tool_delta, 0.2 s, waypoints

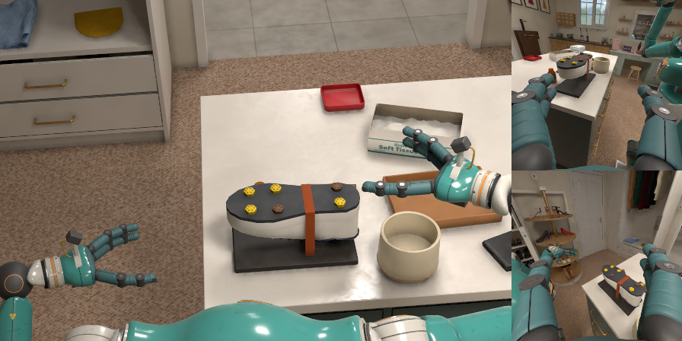R 190 914 1093, -84 7 54, 54 -1 84, 126, tips 0 -75 146, 12 74 147, -12 74 147. L -270 1164 1139, 94 8 33, 34 -5 -94, 123, tips 0 71 146, 12 -69 147, -12 -69 147. Base. Camera 1364, -3 65 76, 100 4 0

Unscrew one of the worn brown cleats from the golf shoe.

R502500500501500500500 L511482506507485499481t500490500i500511500m500511500
